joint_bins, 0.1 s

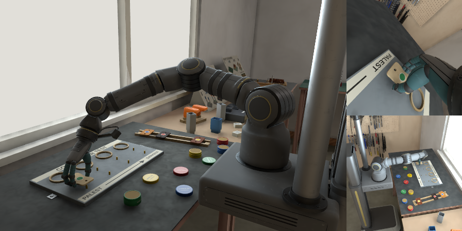R joints -163 -74 -120 72 -27 46 -67, 526 246 36, 0 0 -100, -2 100 0, 41, tips 13 10 105, 18 64 106, 4 64 106. Torso joints 553. Base. Camera -66 758 453, 46 -84 -28, -87 -49 2

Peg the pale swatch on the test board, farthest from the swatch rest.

127 127 128 127 128 128 127 123 128 128 128 128 128 128 128 128 128 128 128 128 128
